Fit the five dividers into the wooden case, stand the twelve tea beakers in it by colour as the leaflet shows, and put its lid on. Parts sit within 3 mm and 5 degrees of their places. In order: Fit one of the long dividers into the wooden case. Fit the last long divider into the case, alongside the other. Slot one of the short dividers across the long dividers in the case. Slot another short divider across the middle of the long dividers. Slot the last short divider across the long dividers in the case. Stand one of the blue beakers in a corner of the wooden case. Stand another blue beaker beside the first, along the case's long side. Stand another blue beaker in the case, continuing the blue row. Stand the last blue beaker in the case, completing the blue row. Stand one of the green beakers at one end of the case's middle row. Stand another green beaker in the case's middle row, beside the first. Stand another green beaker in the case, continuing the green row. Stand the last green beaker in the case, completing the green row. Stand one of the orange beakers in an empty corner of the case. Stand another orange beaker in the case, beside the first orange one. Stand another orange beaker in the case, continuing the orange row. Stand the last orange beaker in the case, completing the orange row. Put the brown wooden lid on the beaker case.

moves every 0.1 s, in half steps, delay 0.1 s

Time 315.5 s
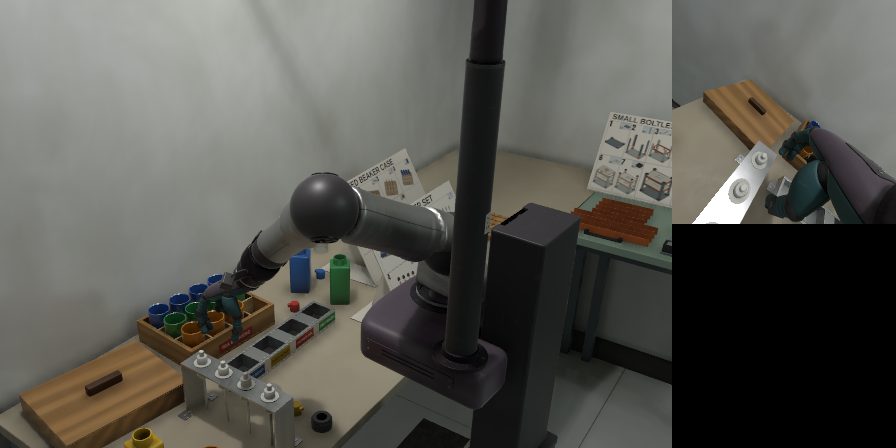C525 R440704551495599491415500553057t515511624i524582626m506582625r490541566l479539559e498601480

R513510362494538505500
R511514364497536503500
R511520364497534503500
R512528366497530503500e511468526
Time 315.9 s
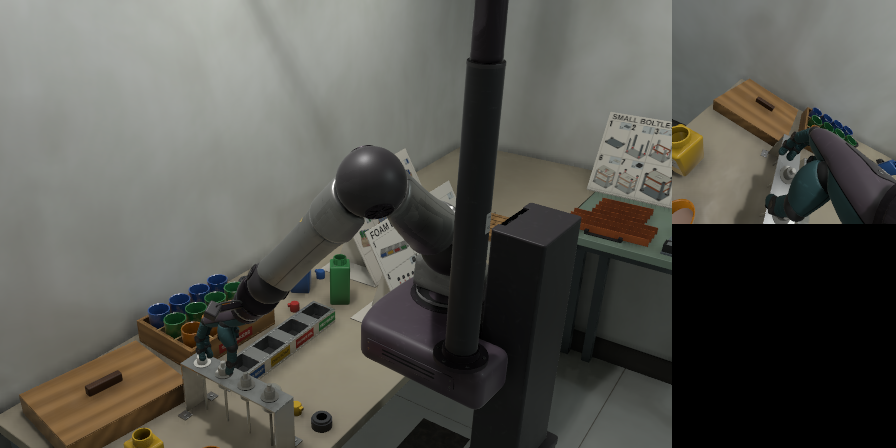C525 R442706528490599490429500571057t515511624i524582626m506582625r490541566l479539559e513589478

R513540377497526503500
R512552393498520501500
R510558417498514501500
R507556446500508500500
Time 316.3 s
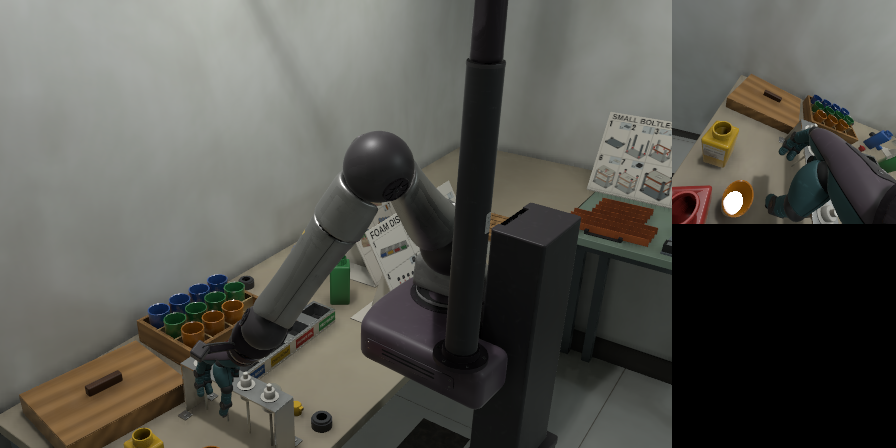C525 R443712507486599491442499581057t515511624i524582626m506582625r490541566l479539559e515587479

R505548470500504500500
R504540487
R502528494
R502516501
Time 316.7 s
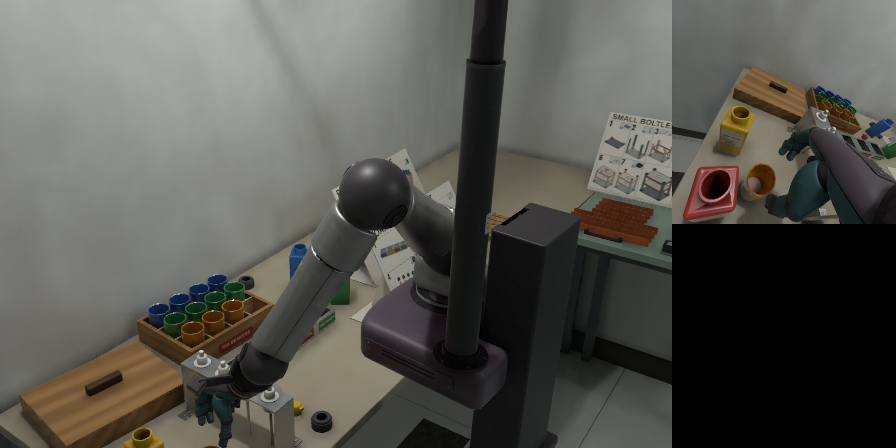C525 R444720499486599491445499584057t515511624i524582626m506582625r490541566l479539559e513594473

hold
hold
hold
hold
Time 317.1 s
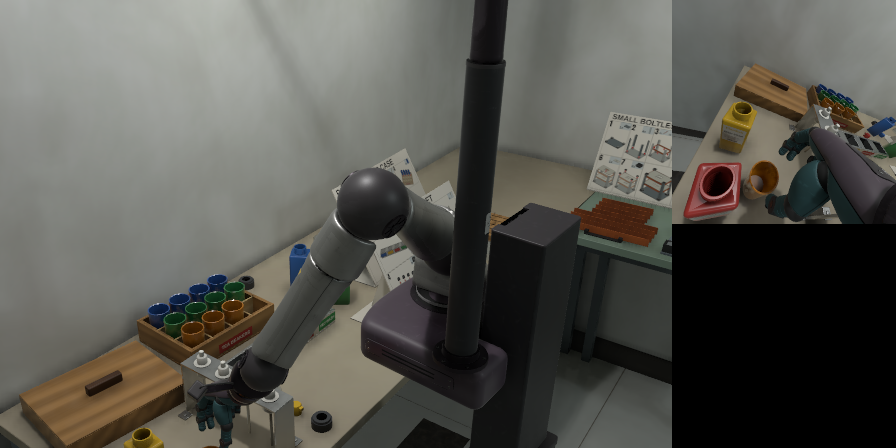C525 R444723499486599491445500584057t515511624i524582626m506582625r490541566l479539559e513596472

hold
hold
R499500502
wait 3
R495506496500492500500t500496500i500504500m500504500
R490514493499484502500
